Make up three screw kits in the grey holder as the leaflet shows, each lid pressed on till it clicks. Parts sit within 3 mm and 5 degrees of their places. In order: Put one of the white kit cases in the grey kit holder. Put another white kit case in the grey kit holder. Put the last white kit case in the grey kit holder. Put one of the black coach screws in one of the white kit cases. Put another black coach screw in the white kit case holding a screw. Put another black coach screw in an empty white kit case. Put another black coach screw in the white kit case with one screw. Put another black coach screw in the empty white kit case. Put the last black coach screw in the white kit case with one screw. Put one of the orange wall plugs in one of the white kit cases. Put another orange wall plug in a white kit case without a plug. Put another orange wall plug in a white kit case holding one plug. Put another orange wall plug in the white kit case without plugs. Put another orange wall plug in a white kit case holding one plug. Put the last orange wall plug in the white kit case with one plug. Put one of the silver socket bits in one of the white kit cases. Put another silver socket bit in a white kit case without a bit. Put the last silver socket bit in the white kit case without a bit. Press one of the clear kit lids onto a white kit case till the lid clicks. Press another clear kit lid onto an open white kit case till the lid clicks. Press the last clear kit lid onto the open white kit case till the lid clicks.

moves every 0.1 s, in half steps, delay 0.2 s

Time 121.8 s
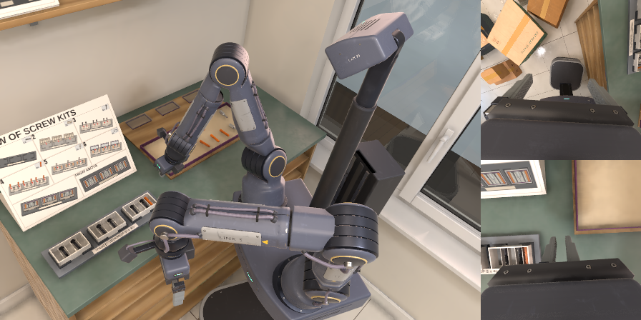C545 R468765488474593524568500573017e511637469 L488706357500600500465500594110e564635345

R550500573489496486500
R552500579489498486500
R554498585489498486500
R558500590490496487500
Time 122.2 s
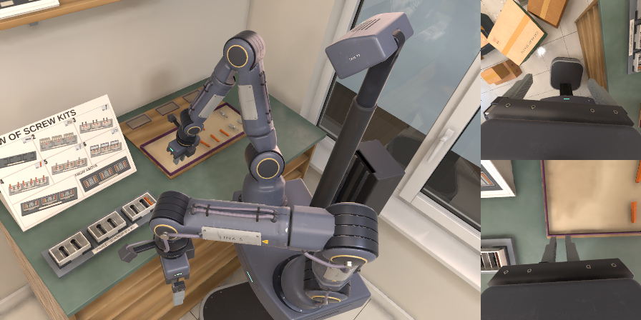C545 R478765505483597515567500574017e521637488 L488706357500600500465500594110e564635345

R560500590490496487500
R560500593491498489500
R560500595493498491500
R558500594494498492500
